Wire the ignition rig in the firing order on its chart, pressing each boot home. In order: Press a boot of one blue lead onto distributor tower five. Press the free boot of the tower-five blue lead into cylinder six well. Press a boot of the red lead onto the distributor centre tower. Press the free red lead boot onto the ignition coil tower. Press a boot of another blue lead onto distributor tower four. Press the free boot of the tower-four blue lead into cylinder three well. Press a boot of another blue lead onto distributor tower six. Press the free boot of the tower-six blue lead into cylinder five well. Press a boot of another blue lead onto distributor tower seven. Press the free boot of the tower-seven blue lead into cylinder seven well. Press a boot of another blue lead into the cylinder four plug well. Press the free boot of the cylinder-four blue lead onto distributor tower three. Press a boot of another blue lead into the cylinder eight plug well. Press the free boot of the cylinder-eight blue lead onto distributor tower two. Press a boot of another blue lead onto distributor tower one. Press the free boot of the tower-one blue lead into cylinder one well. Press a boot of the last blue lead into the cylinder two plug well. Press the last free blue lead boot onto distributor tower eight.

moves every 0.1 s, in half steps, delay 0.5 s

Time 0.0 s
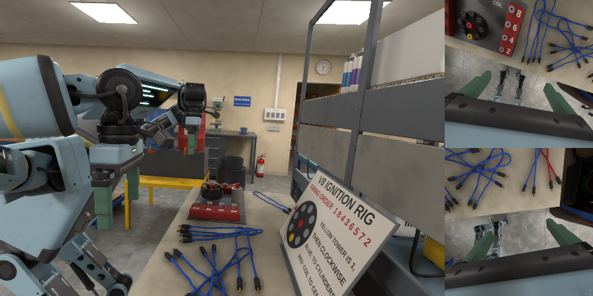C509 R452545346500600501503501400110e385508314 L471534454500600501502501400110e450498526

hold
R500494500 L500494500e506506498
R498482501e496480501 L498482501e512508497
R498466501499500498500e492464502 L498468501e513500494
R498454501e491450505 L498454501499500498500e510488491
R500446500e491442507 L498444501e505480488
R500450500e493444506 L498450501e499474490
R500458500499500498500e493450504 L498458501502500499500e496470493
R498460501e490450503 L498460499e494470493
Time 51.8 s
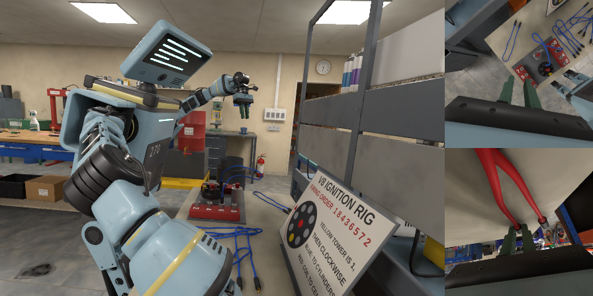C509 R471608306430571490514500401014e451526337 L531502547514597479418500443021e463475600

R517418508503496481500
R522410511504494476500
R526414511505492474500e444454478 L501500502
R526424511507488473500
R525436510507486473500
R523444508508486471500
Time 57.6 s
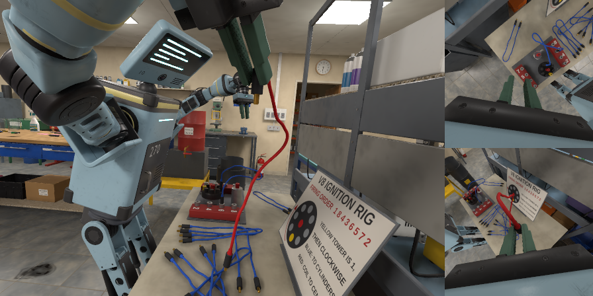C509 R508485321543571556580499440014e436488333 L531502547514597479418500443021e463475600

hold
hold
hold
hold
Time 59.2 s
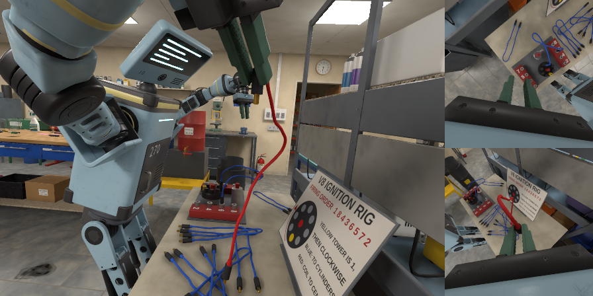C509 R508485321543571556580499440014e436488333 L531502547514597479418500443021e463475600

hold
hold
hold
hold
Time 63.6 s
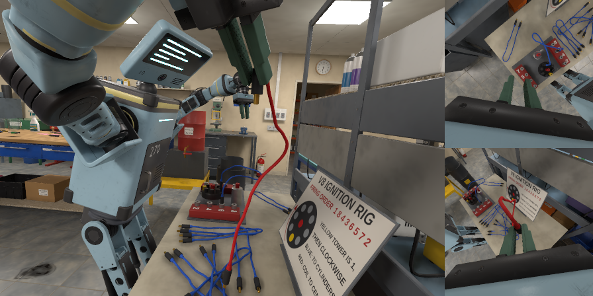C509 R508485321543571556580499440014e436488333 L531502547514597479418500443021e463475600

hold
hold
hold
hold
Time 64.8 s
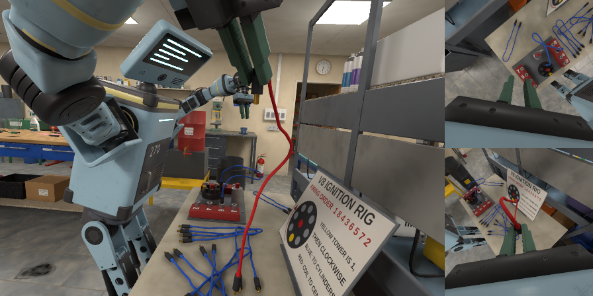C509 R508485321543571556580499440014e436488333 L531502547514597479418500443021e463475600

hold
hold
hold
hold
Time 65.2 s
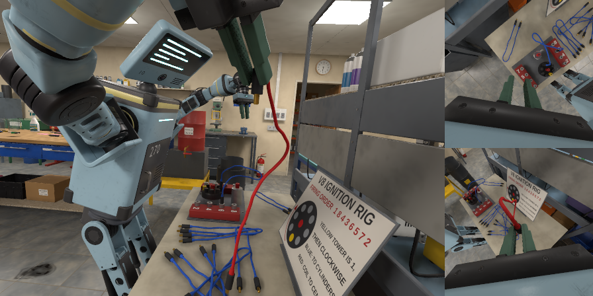C509 R508485321543571556580499440014e436488333 L531502547514597479418500443021e463475600

hold
hold
hold
hold
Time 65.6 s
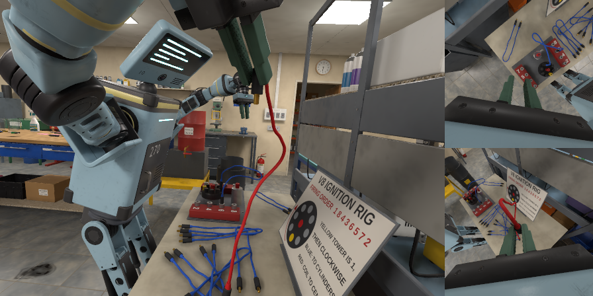C509 R508485321543571556580499440014e436488333 L531502547514597479418500443021e463475600

hold
hold
hold
hold
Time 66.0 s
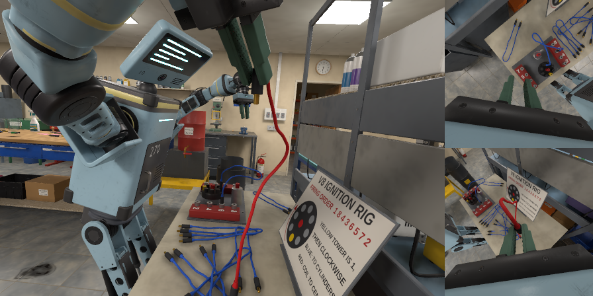C509 R508485321543571556580499440014e436488333 L531502547514597479418500443021e463475600

hold
hold
hold
hold
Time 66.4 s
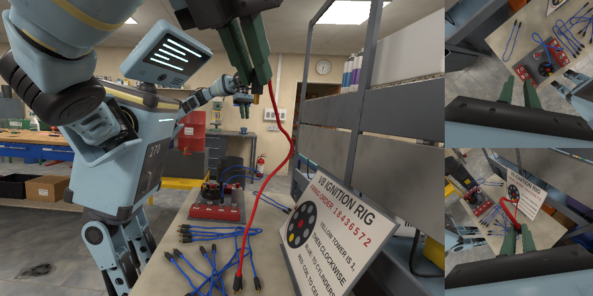C509 R508485321543571556580499440014e436488333 L531502547514597479418500443021e463475600

hold
hold
hold
hold
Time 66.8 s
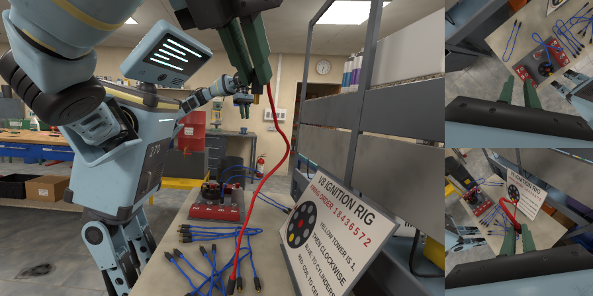C509 R508485321543571556580499440014e436488333 L531502547514597479418500443021e463475600

hold
hold
hold
hold
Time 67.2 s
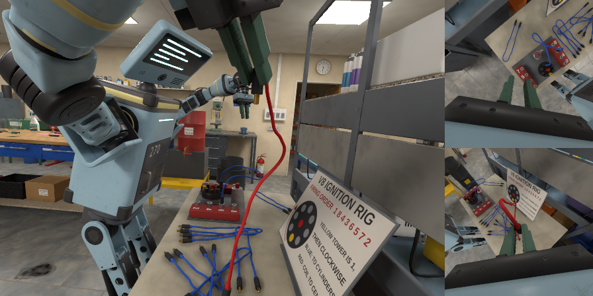C509 R508485321543571556580499440014e436488333 L531502547514597479418500443021e463475600

hold
hold
hold
hold
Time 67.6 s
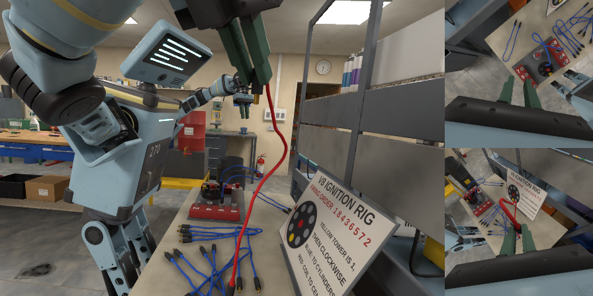C509 R508485321543571556580499440014e436488333 L531502547514597479418500443021e463475600

R515502523500502500500
R530506548500504500500
R538510564500508500500
R542510569502512499500
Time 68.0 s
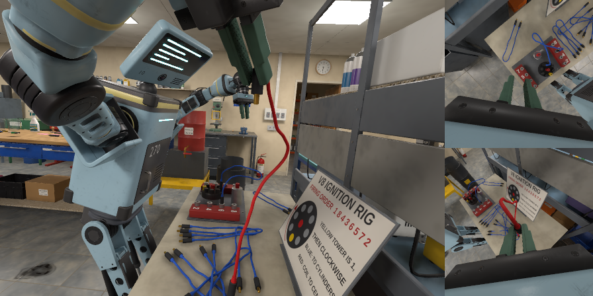C509 R508485321543571556580499440014e436488333 L531502547514597479418500443021e463475600

R543510571502512499500e488510493
R543510571500512500500
R541512572500512500500
R541516572502512499500
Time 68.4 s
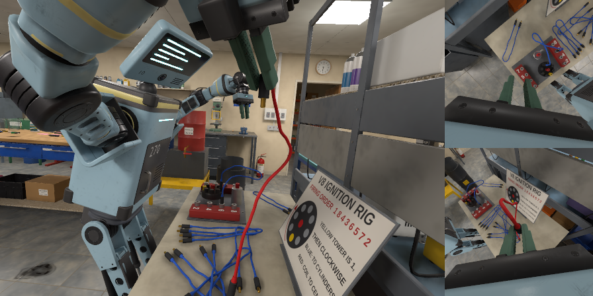C509 R513486330544571554578499437014e434492331 L531502547514597479418500443021e463475600

R536522571502508499500
R532528572500504500500
R528536571500506500500
R526538572499506498500e502504499
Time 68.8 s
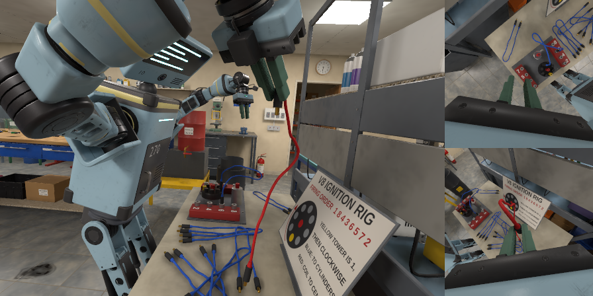C509 R521489344548572550573499431014e432493331 L531502547514597479418500443021e463475600

R524538570499506498500e504500501
R524536570500508500500
R526538570502508499500
R525538568502506499500
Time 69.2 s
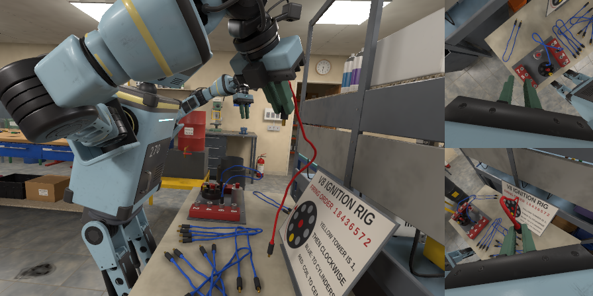C509 R529495361551571548568500427014e434495331 L531502547514597479418500443021e463475600

R521532561500504500500
R514526552
R498524552
R483528559e500500500
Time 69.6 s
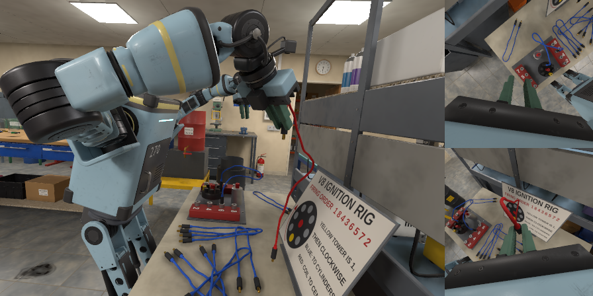C509 R534503377554571545564499423014e436496331 L531502547514597479418500443021e463475600

R473534574500498500500e502498501
R466538588500494500500e509498504
R466544594500490500500e519500507
R466542594502488499500e524498510
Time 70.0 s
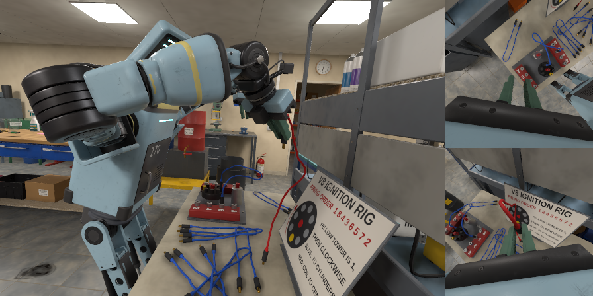C509 R537510390555571543562499422014e441496333 L531502547514597479418500443021e463475600

R466542594502490499500
R464542595500490500500
R464540595500488500500
R466542594500488500500
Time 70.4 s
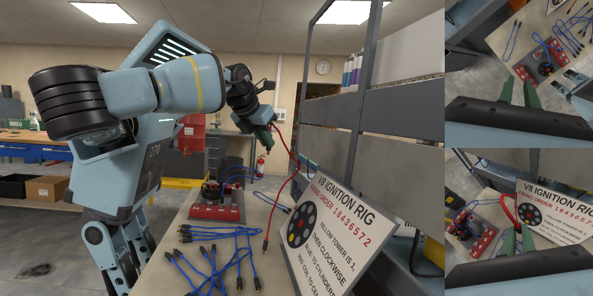C509 R531518407554571545564499423014e442496333 L531503547514597479418500443021e463475600

R466542594500490500500e558496538
R464542595500490500500e562494545
R465538597502488499500e564498551
R465536597502488499500
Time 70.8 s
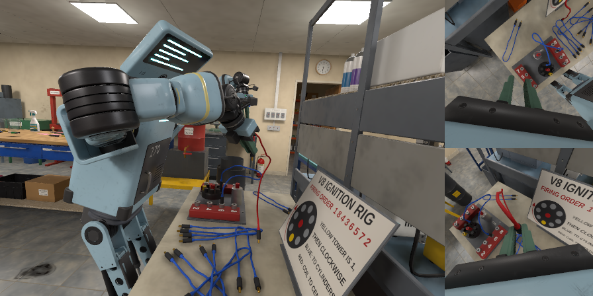C509 R522528428550571549571500429014e449495337 L531502547514597479418500443021e463475600

R465532597500490500500
R463534599500490500500
R464530601500490500500
R463528599500488500500e560512589
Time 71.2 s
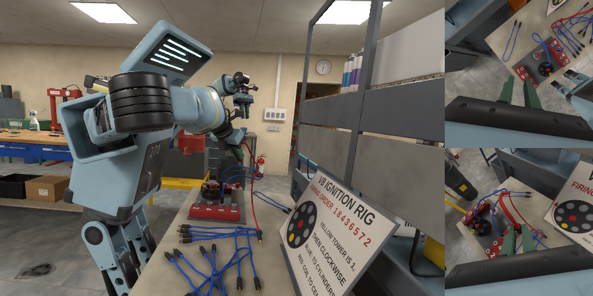C509 R514537449546571553576500435014e462494345 L531502547514597479418500443021e463475600

R463526599502488499500e553512593
R461526600502490499500
R463526597500490500500
R465528593500492500500
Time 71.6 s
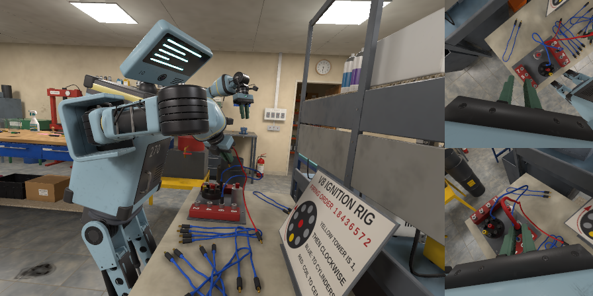C509 R506545471541571557581500442014e478496360 L531502547514597479418500443021e463475600

R472544578500494500500
R477560558e514544567
R486568533e507548540
R495570514e501552518
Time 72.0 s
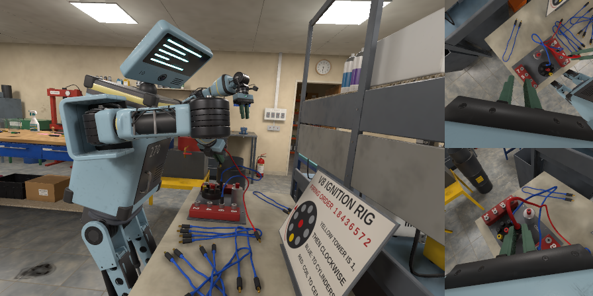C509 R497551493536571560586500449014e490500381 L531502547514597479418500443021e463475600

R499564502
R499554498
R499532498
hold
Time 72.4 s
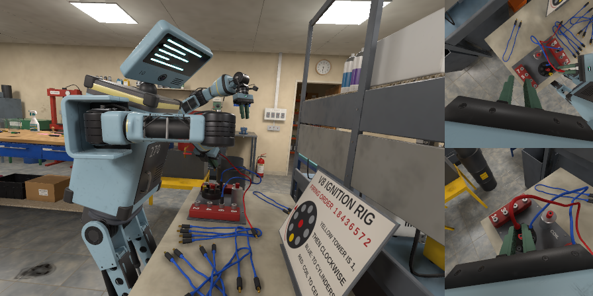C509 R491561508534571561588500452014e495508400 L531502547514597479418500443021e463475600

hold
R500500500
hold
hold
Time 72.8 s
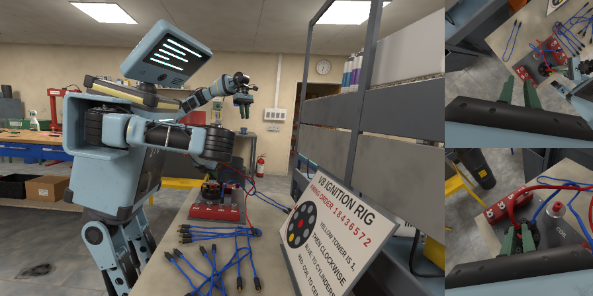C509 R491574509534571562588500452014e495519403 L531502547514597479418500443021e463475600

hold
hold
hold
hold
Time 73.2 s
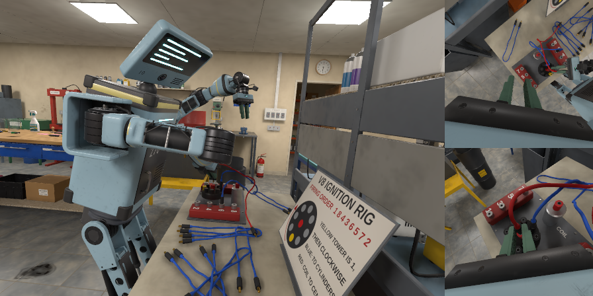C509 R491575509534571562588500452014e495520403 L531502547514597479418500443021e463475600

hold
hold
R498508501
R497516503
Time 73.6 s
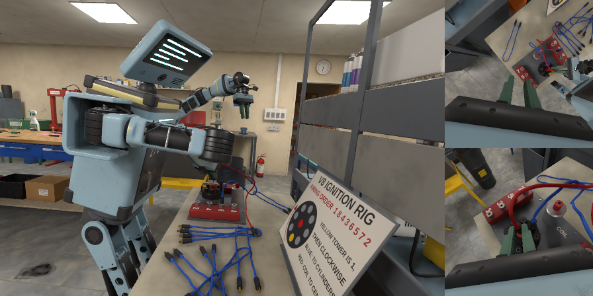C509 R491575509534571562588500452014e495520403 L531502547514597479418500443021e463475600

R499520502
R500520500
R500518500
R500520500
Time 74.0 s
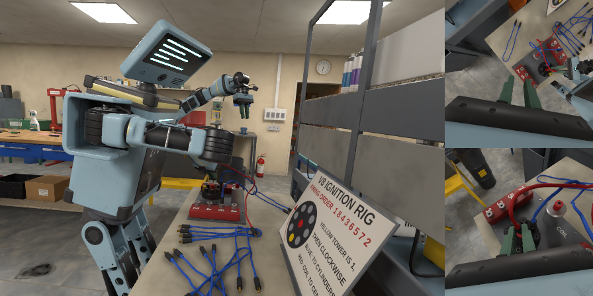C509 R491575509534571562588500452014e495520403 L531502547514597479418500443021e463475600

R502524499
R502526499e499508504
R502524499
hold
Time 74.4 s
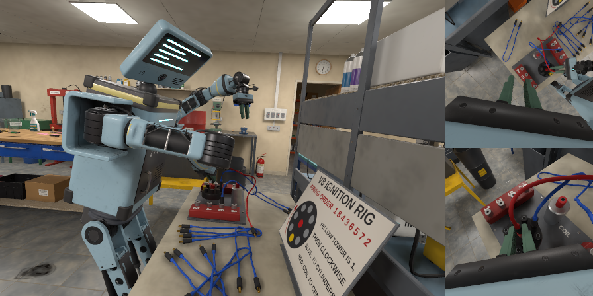C509 R490579509534571562588500452014e494523403 L531502547514597479418500443021e463475600

R502508499
R500498500
hold
hold
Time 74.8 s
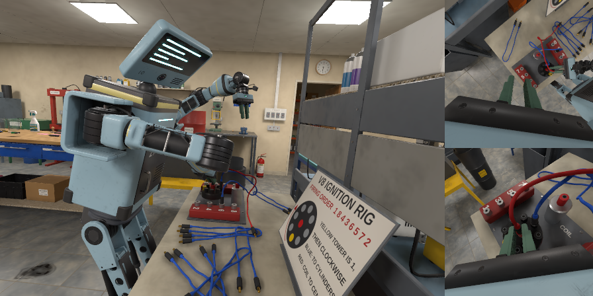C509 R490581509534570563588500452014e494525403 L531502547514597479418500443021e463475600

hold
hold
R500498500500500500510 L514518477502504499500
R499494496500500500508 L527536455502510499500
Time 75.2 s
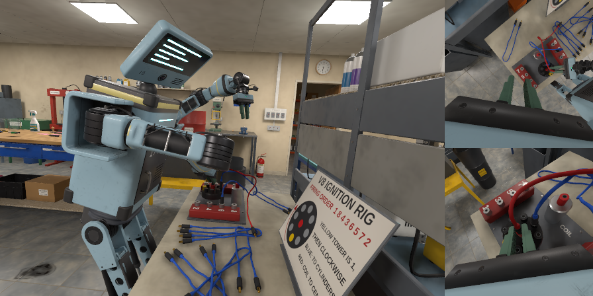C509 R490581509533571562588501452014e494524403 L531503547514597479418500443021e463475600

R491480484 L531544446504522501500
R485464469 L531542446508532498500
R482454466 L526536451508536498500
R483448467e501458473 L520530459508536498500
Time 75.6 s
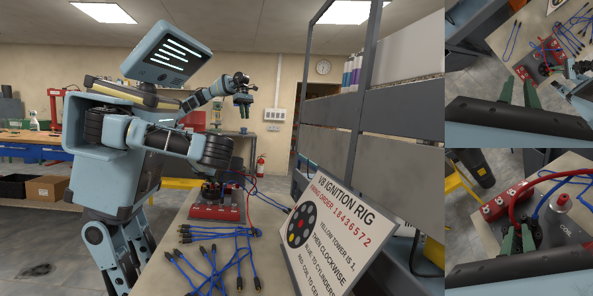C509 R490581509534571562588500452014e494524403 L531503547514597479417500444021e463475600

R492444471498502501500e500446477 L516528467507536496500
R503438472495504504500 L514526469507538496500
R510430460490512507500 L514524467507538496500
R514428444484518511500 L514526467509536495500
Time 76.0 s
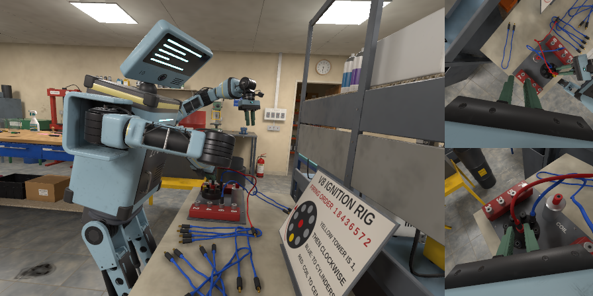C509 R488575505534571562588500452022e494521400 L538512535511598481408502460021e471474594

R515428440481520514500 L512524468509536493500
R515430442480524516500e479418477 L511524466507536494500
R515432442480526518500e476424480 L509526466507536496500
R515432442481524520500 L510526468507536494500
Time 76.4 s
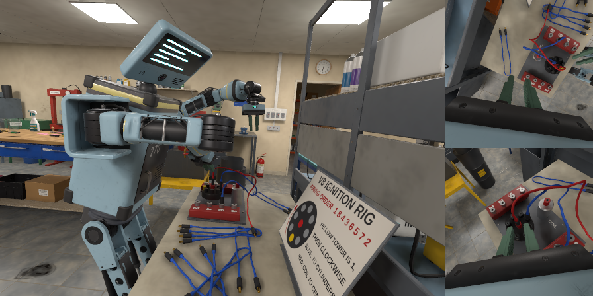C509 R487562498534573559586500449022e494510394 L541518527508598484401506489021e479474587

R517432441481524520500 L512526468507536494500
R517430441481524520500 L511522464506536492500
R515432442483524521500 L509526464506536492500
R516434439484526523500 L507526465506536492500e516502475
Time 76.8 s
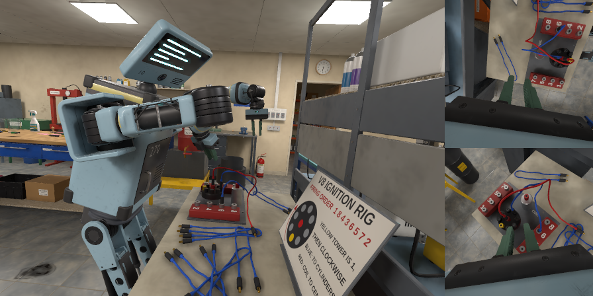C509 R490546485535584541576500435022e491493388 L544523520507599487402509517021e484475581

R518436437486526523500 L507526465506536492500
R519440435486524523500 L507526465506536492500
R523446432486524525500e478476481 L506526463504536493500
R525452427488524524500 L506526463504536493500
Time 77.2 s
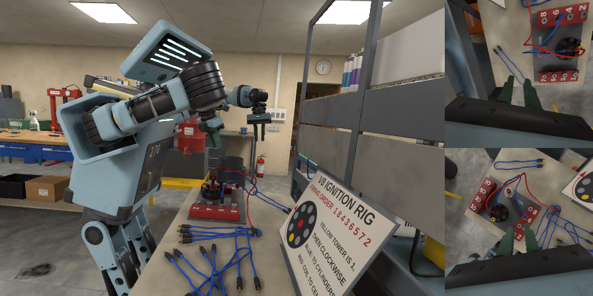C509 R494531472528593523563500423022e485480383 L546529512509599490411512544021e489477576

R529458424490524524500 L505526465504536491500
R530466421490526525500 L504526463504536491500
R531474419490524525500e479480485 L504526462504536491500
R533480416492524525500e469464486 L504526462504536491500
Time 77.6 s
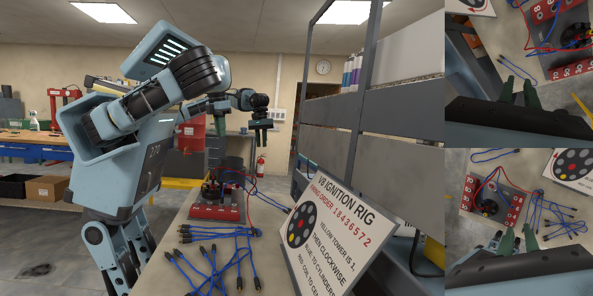C509 R498517458514599508548500412022e481475378 L548535504512599492428514568021e493478570

R533482416494524524500e474470489 L502526462503536489500
R533486416494524524500e486484495 L502526462503536489500
R534486414496520522500e489488499 L504526462504536491500
R536486413497516518500e488484501 L504528463502536491500
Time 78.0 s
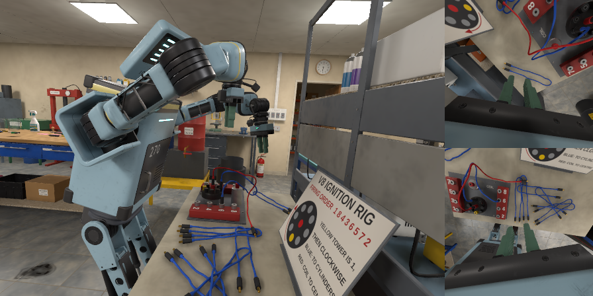C509 R505508441495600499530501404022e477473373 L549541496516598491451516585021e496481566

R530490427499510511500e494490502 L502530462501536489500
R521490449499504504500e493496498 L502524462501536489500
R511498472 L502528462502536491500
L504526462501536489500
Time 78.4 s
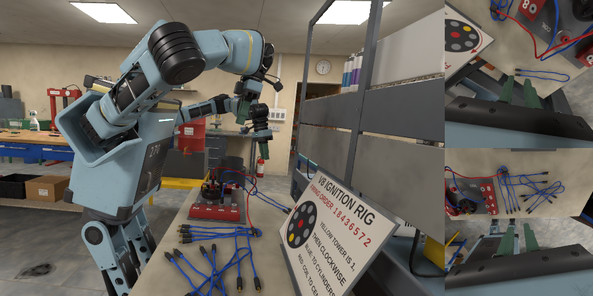C509 R513504422476597498512500401022e472467371 L550546488521597489478516596021e499484561

L504528462501536489500
L504528462499536490500
L504526462499536490500
L502528462499536490500
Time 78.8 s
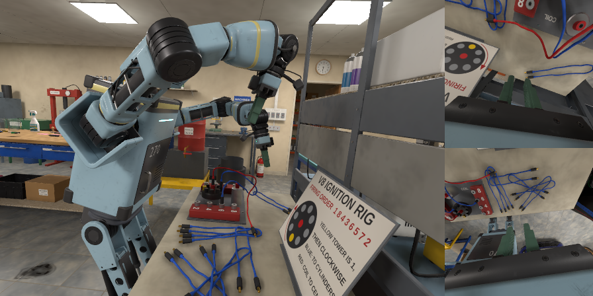C509 R519502408469595499505501400022e470465370 L550553479524596484506515599021e502488557

L503528460499536490500
L504528462497536490500
L504528462497536490500e507522479
L504526462497536490500
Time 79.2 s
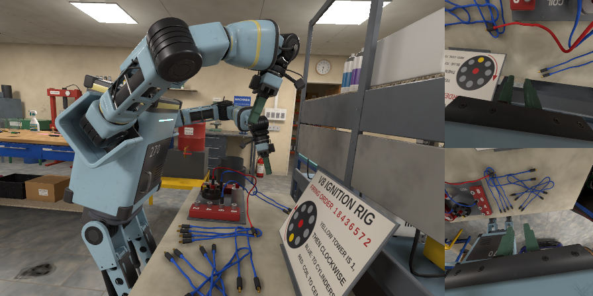C509 R519502408469595498505500400022e470465370 L551559471525594477535513593021e504492552

L501526460497536490500
L504528462497536490500
L504528462498536492500
L501528460496536493500
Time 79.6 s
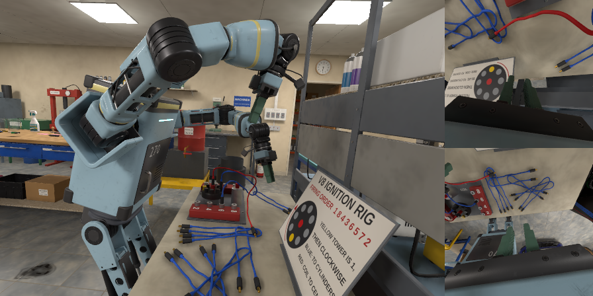C509 R519502408469595498505500400022e470465370 L552565462525592469560511579021e506498548

L496528464495534491500
L491528469496532493500
L482524472496530493500
L470526475496528495500
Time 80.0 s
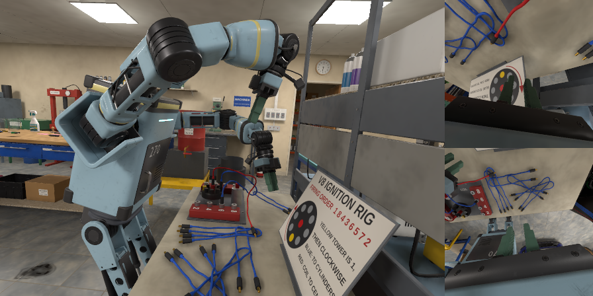C509 R519502408469595498505500400022e470465370 L553572452520589460582506556021e507506541

L449528481496530495500
L432532486495528495500
L434544493497520497500
L447556496498510499500
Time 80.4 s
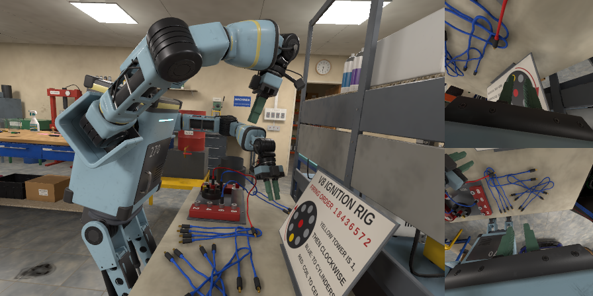C509 R519502408469595498505500400022e470465370 L551577445515587454593503536021e508512538

L468560498
L487552499500500500500e498520492
L498530501
L500508500
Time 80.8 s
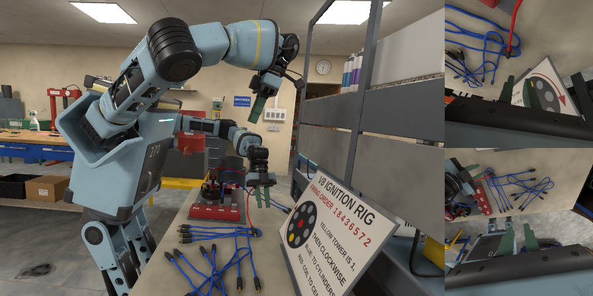C509 R519502408469595498505500400022e470465370 L539584441508585448599500516021e507517539

hold
hold
R500500500 L498520486
L495538474
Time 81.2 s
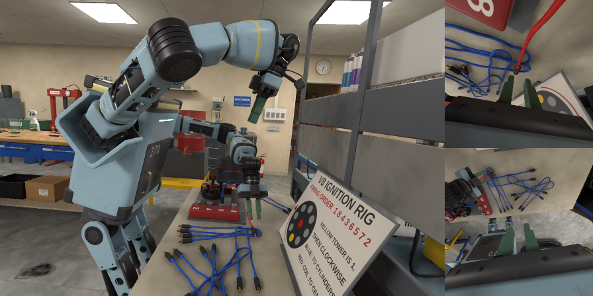C509 R519502408469595498505500400022e470465370 L533595441507585448599500513021e507523539

L493542481
L496530495
L499518502
hold
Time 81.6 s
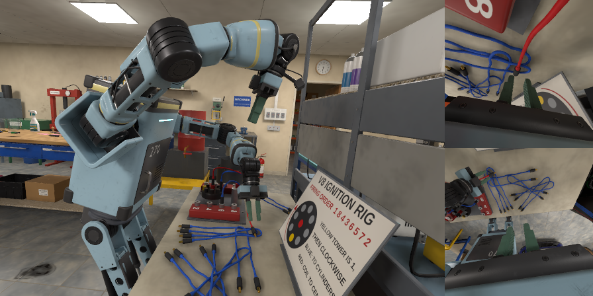C509 R519502408469595498505500400022e470465370 L533596441507585448599500514021e507523539

hold
L500500500500500500479
hold
hold
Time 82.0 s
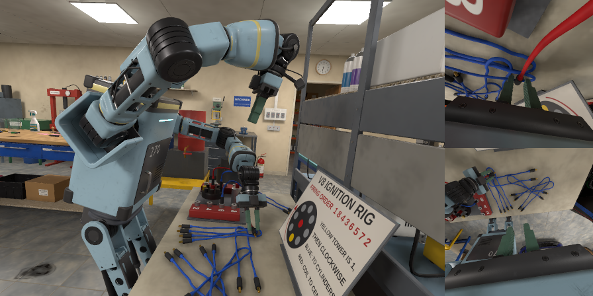C509 R519502408469595498505500400022e470465370 L532604438507585448599500514021e506528535

hold
hold
hold
L501474502
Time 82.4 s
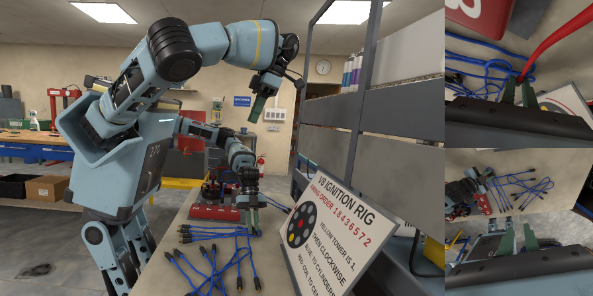C509 R519502408469595498505500400022e470465370 L532604438507585448599500513014e506529535

L499446504
L498428517502502499500
L495424528507502502500
L495424541520504505500
L491430548531506506500
L491436548535506507500
